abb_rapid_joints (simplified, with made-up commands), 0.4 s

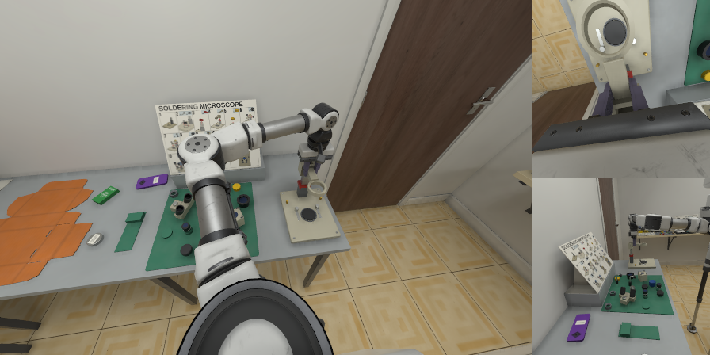R joints -21 98 88 95 82 92 105, 716 -243 197, -1 0 -100, -1 100 0, 28. Torso joints 628. Base. Camera 250 -11 671, 69 -9 -72, -13 -99 0
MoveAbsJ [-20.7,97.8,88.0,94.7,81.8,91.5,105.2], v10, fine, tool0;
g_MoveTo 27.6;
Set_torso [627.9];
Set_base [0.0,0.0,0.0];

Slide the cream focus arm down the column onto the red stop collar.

MoveAbsJ [-20.8,96.4,89.5,95.2,83.3,90.1,105.0], v50, fine, tool0;
g_MoveTo 0.0;
Set_base [0.0,0.1,0.0];
